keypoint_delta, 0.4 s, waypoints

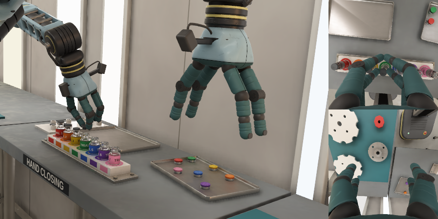R 86 119 596, 0 100 0, -70 0 71, 112, tips 19 -66 131, 19 66 131, -19 66 131, -19 -66 131. L -176 232 1038, 28 92 28, 70 0 -71, 0, tips 19 7 131, 19 -5 131, -19 -15 131, -19 15 131. Base. Camera 332, 1 18 98, 100 -7 0

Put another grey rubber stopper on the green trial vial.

R499500501501499499501500499 L501505493502501499502501499t500498499i500504498m500506498r500494498 B500500500
